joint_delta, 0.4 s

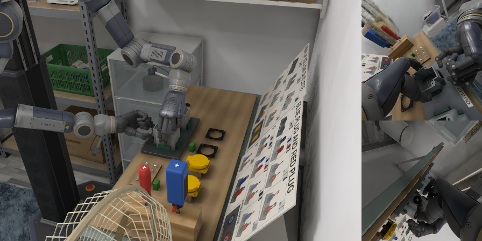R joints -38 -23 2 91 3 11 -95, 408 -21 58, 99 -3 -13, 0 99 -16, 17, tips 17 24 106, 17 70 107, 6 43 74, -10 40 66, -21 39 59. L joints 9 34 -42 73 54 -79 -60, 464 -26 81, 0 0 -100, 1 100 0, 79, tips 15 0 124, 23 -94 125, 6 -94 125, -10 -40 66, -22 -39 60. Torso joints 657. Base. Camera 806 -897 743, -27 79 -55, 95 31 -1

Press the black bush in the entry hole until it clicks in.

R500500500500500500500495t500505500i500495500m500500499r500500500l500500499 L500498500497500504496489t500491500i500509500m500508500r500500500l500500500 B500500500
